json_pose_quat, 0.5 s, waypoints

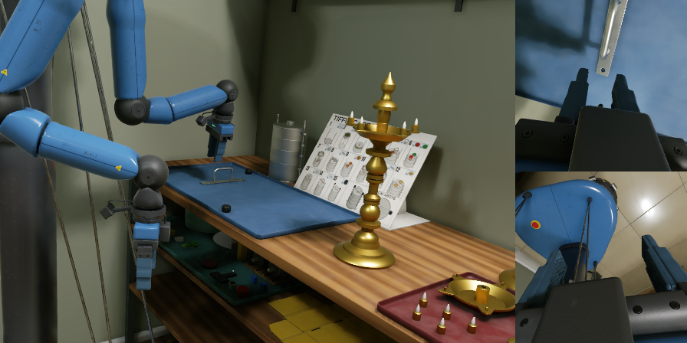R 190 -216 815, 0 0 -100, 0 -100 0, 94. L 345 420 943, -10 17 -98, 49 -85 -20, 32. Base. Camera 281 -1242 1308, 12 96 -24, 99 -11 8
{"right": {"position": [0.190, -0.216, 0.815], "rotation": [0.002, 1.000, 0.000, -0.001], "gripper": 0.094}, "left": {"position": [0.345, 0.420, 0.943], "rotation": [0.094, -0.961, -0.260, 0.026], "gripper": 0.032}, "base": [0.000, 0.000, 0.000]}

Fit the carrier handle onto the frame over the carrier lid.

{"left": {"position": [0.376, 0.449, 0.916], "rotation": [0.095, -0.961, -0.260, 0.027]}}
